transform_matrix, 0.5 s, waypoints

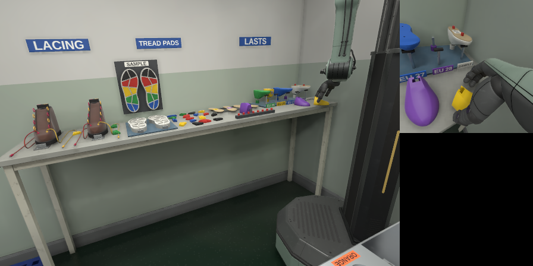R 72 -511 860, 38 -3 -93, -5 -100 1, 77, tips 19 8 149, 31 104 150, 8 104 150, -13 48 79. Base. Camera 292 1084 1111, 38 -87 -31, -92 -38 -7
matrix: 0.925 -0.055 0.377 0.072 -0.047 -0.998 -0.030 -0.511 0.378 0.010 -0.926 0.860; gripper: 0.077; thumb: 0.019 0.008 0.149; index: 0.031 0.104 0.150; middle: 0.008 0.104 0.150; ring: -0.013 0.048 0.079
base: 0.000 0.000 0.000

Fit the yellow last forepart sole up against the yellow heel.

matrix: 0.920 0.094 0.381 0.057 0.130 -0.989 -0.069 -0.507 0.370 0.113 -0.922 0.841; thumb: 0.019 0.007 0.149; middle: 0.008 0.103 0.150
